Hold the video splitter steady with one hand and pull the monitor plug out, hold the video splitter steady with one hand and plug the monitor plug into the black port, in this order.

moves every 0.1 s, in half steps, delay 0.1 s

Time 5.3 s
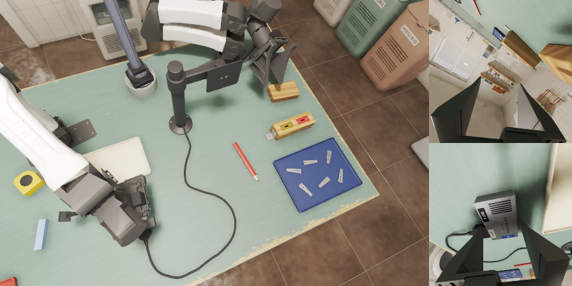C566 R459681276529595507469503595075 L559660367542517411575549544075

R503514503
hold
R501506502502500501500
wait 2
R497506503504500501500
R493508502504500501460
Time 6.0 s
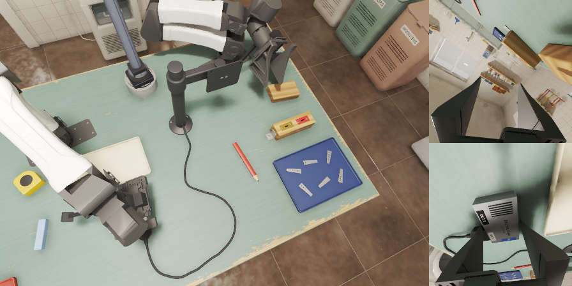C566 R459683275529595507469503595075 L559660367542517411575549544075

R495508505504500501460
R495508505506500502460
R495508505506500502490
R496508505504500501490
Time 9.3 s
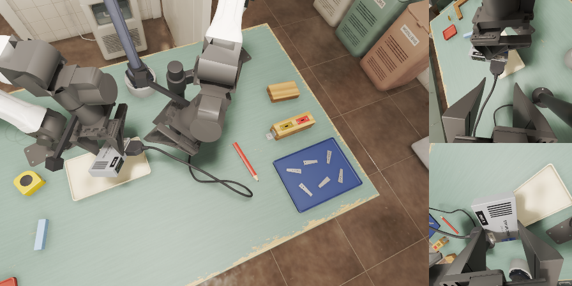C566 R451654310532594490406533506064 L474640318438577483516533593057

hold
hold
hold
L491520493502500501500
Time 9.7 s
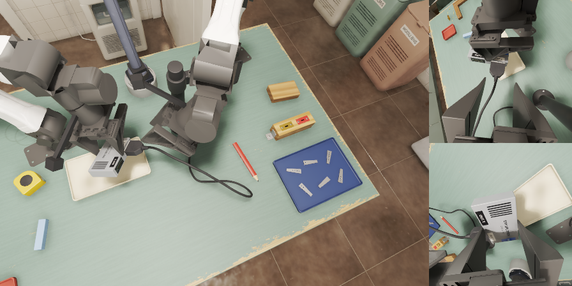C566 R451654310532594490406533506064 L473641317438577483515533593057

L481534486503498503500
L472544482505496504500
L467546483505496504500
L464546486503498503500
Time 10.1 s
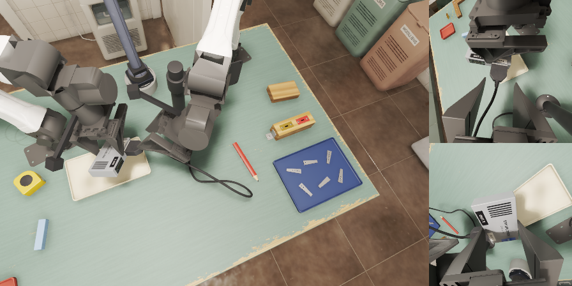C566 R451654310532594490406533506064 L468648314437576483513531594057

L466546488
L475538493
L483530495
L490520499
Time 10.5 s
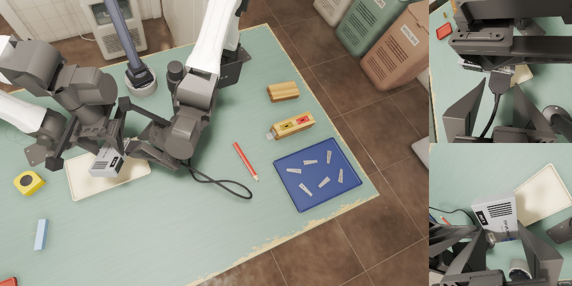C566 R451654310532594490406533506064 L463654313436575483512532594057

L494514500
hold
hold
L498508499504500501500
L499506498503502503460
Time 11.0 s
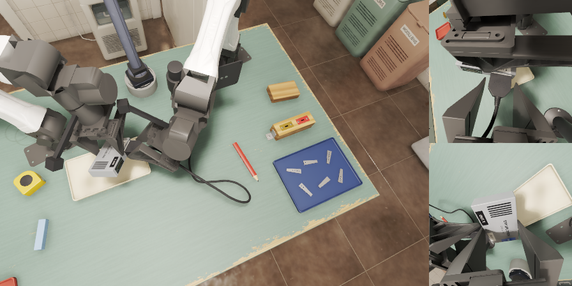C566 R451654310532594490406533506064 L463655312436575483512532594057

L498504499503502505460
L498500499501500502460
L498502501503500503490
L500502500504500501490
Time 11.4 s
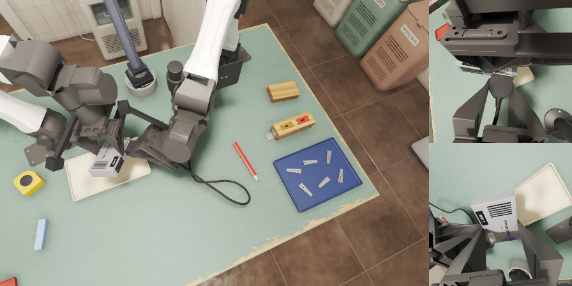C566 R451654310532594490406533506064 L463655312435574484512531594039

L498502501502500501490
hold
L502502499
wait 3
R474502495500506508500 L516494486500492500500
R441516496502510523500 L530490475498488499500
R410530504500494546500 L533496486499492496500
R384538505498482560500 L535500493500498494500
R385536502502504554500 L545490471497486495500
R389534496504528545500 L553478450495474496500
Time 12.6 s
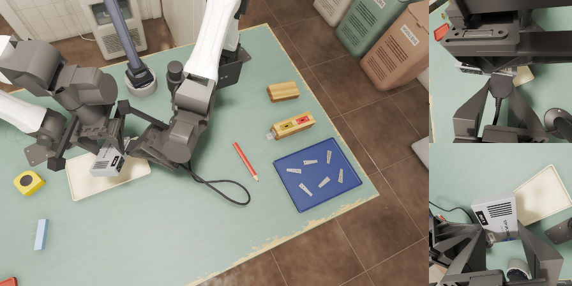C566 R450654311530595491405530503064 L463656312435575484513532594039

R384538501502508552500 L545490473497484495500
R379540508499478564500 L535502501500498494500
R389534503500496554500 L541494480497488495500
R398528495504528538500 L546482453493474496500
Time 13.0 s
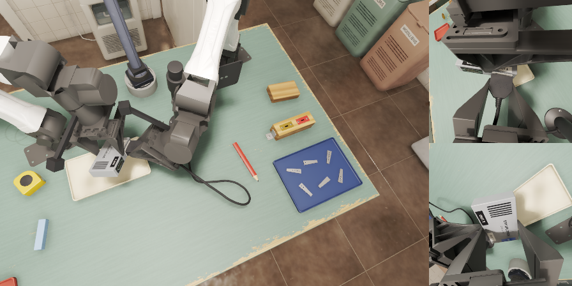C566 R450654311530595492405530502064 L464656312435574485513531594039

R399530499500512544500 L536490475497486495500
R402534508498480553500 L524502504500500494500
R413528501498496543500 L529494485498492493500
R424520491503528528500 L535482456495476496500
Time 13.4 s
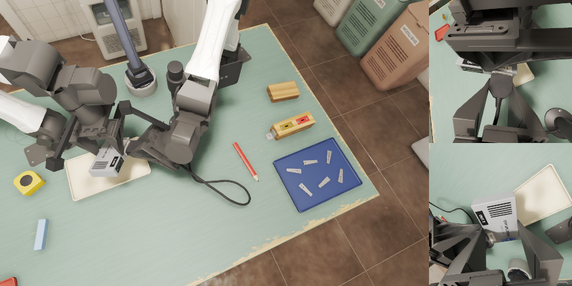C566 R449654311529595492404529500064 L464656312435574485514531594039

R426522498502512532500 L525492476497488497500
R435524509498480537500 L509506507501504496500
R468510502497492518500 L504500501501502498500
R506490493501520490500 L509488475498488501500
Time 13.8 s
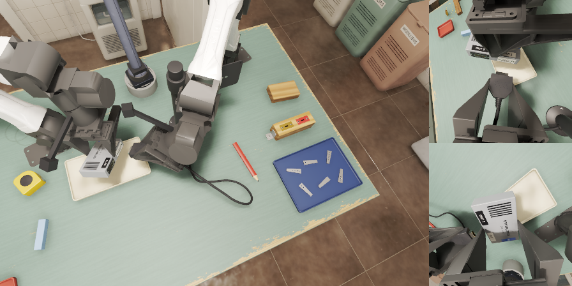C566 R443657311519598492402520504064 L465656311436575483512531594039

R521484493498516483500 L498492483499492502500
R523486498495496488500 L489502509502504501500
R516488496495490495500 L492504512
R512488495
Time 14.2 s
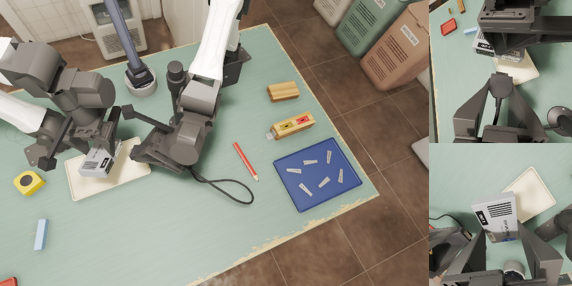C566 R444657311522597491403523509064 L466655309436575481509532594039

hold
hold
L496498493503502503500
R507490496497500495500 L495496482505502505500
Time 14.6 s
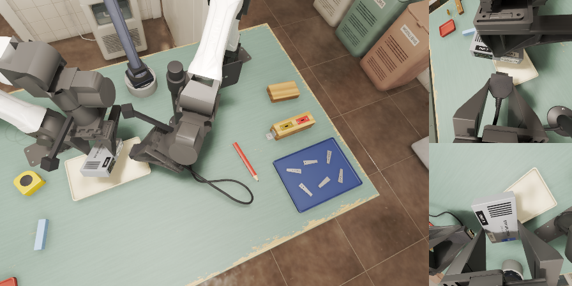C566 R444656311522597491403523506064 L465655309436575481510532594039

L488494470504502509500
L486492461503500511500
L482494460503500511500
L481496464504500509500
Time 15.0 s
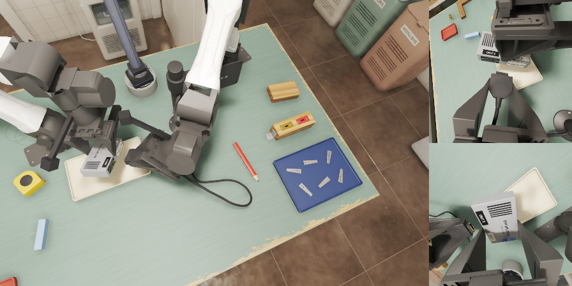C566 R444656311522597491403523506064 L463654304433572483510531594039

L484498475
L487500486
L490500497
L491500502
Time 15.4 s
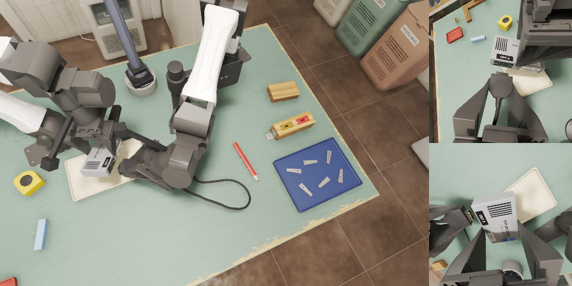C566 R444656311522597491403523506064 L460654299430570484509531595039

hold
hold
hold
L489494501500500500500
L484490504498498499500
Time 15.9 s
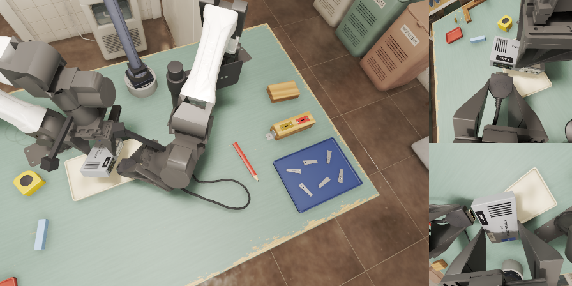C566 R444656311522597491403523506064 L460654299430570484509531595039

L482494503
L485498502498500499500
L490496499
L494494500500500500500
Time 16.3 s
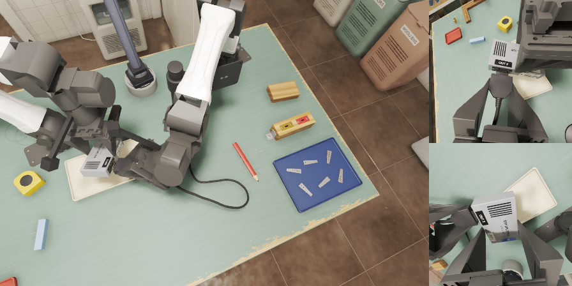C566 R444656311522597491403523506064 L457654300431570483509531595039

hold
L496494499
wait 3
L500490500498500501500
L502484501495500503500
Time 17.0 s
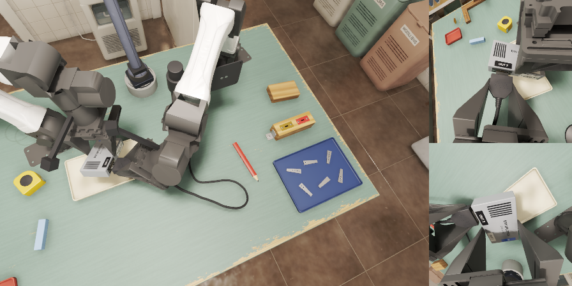C566 R444656311522597491403523506064 L457654300431570483509531595039

L499484502
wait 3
L499486502
hold
hold
L502484501498500501500
L504480501
hold
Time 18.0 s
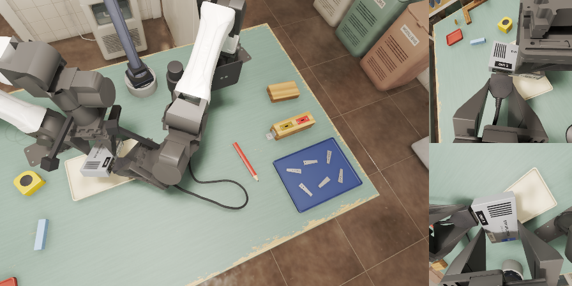C566 R444656311522597491403523506064 L458653299431570482508533594039

hold
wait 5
L496488499498498501500
L492492498
L492494498500498500500
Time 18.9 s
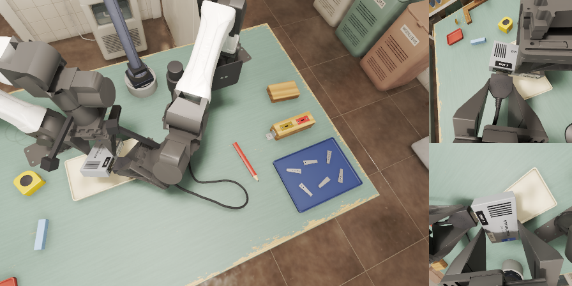C566 R444656311522597491403523506064 L457653299431570482508532594039

R509490496 L489492501
R522486496497498489500 L484492506499502502500
R535480493495498482500 L481494509499504504500
R550472493494498476500 L478496511501504504500
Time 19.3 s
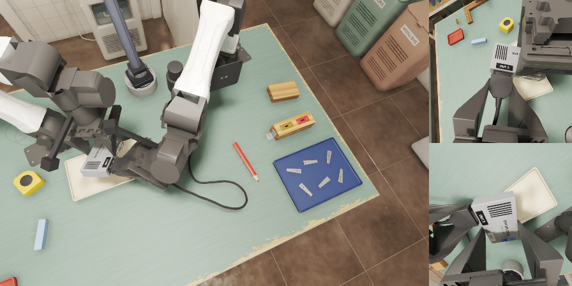C566 R445656311523597491403523506064 L456652299431570481508533594039

R562464492494496467500 L471496515503506505500
R576458496491486464500 L460498531503512505500
R587454501490476462500 L451500541502518507500
R590450496491488456500 L456498531502512507500
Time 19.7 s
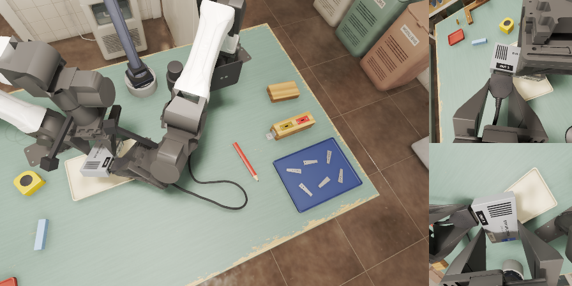C566 R445656311523597491403524505064 L456652300431570482508533594039

R594446491495502451500 L462492518504504507500
R588452491496498455500 L461494520505506505500
R580456495492486462500 L461498529503512505500
R580456497491482464500 L460498531500514506500
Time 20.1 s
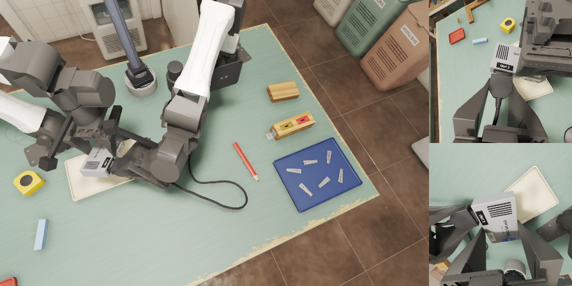C566 R445656311524597491404525508064 L456652299432570481506532595039

hold
R583456494
L462496525
hold
R581456493 L464496525
R567462490491494466500 L471500523503510503500
R555466488491496473500 L478506521506508502500
R550468485490498475500 L480508521506508500500
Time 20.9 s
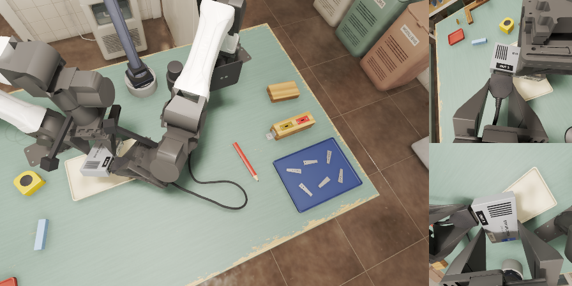C566 R445656311523597491403524506064 L456653300432571481508532594039

R548468484490498476500 L482512522
R548468484 L481514524508506500500
R548466482489498474500 L482520526511506499500
R549464480487500473500 L484524529
R550464478 L484526529513508497500
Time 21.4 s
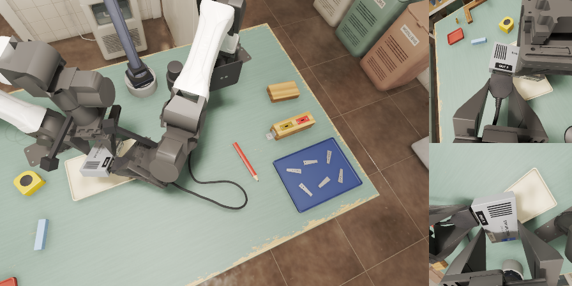C566 R445656310523597490403524507064 L456653300432571481508532594039

R548462476485500473500 L485528533
R550460476 L484530535516508496500
R557456474484500469500 L482532536
R567452477484498467500 L477530537515510498500
R576450481485494463500 L471522536512512501500
R581448483488492459500 L464512534509512505500
R583448486 L464510532
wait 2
R614426494482476445500 L449532548510520501500
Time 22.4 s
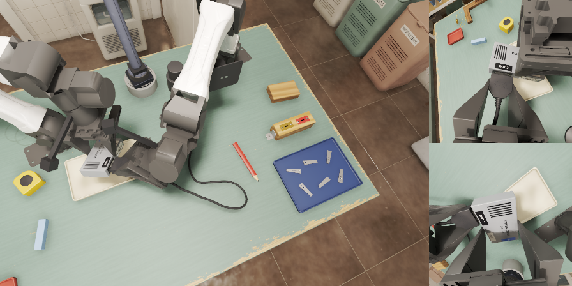C566 R445656310523597491403524506064 L456653300432571482508532594039

R643406500479464434500 L438546558511524499500
R649396493486484423500 L447540535511510499500
R651390486492504415500 L455532512512498501500
R649396493486486422500 L447540533513510499500
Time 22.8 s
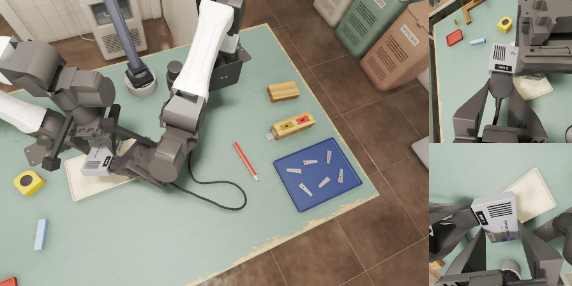C566 R445656311524597491403524504064 L455653300432571482509533594039

R645402501478458436500 L438548558511526499500
R649396493485474427500 L448540538511514499500
R656386483491502412500 L460528510510500501500
R655392489487486420500 L452536530508510500500
